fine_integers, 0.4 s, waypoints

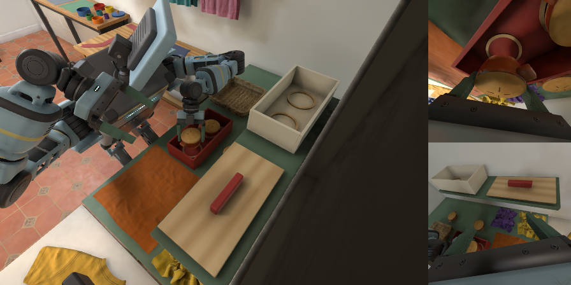R 478 -189 451, 73 38 -57, 46 -89 -1, 110. L 403 50 101, 29 -41 -86, 82 57 0, 90. Base. Camera 838 -379 817, -37 51 -78, 80 60 1
47812,-18902,45064,-25279,-6135,-13158,11000,40321,5013,10145,12318,23527,-3346,8957,0,0,0

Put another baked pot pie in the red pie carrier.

47768,-18906,45067,-25276,-6132,-13159,11000,40288,5029,9745,12356,23508,-3354,8670,5,2,-1
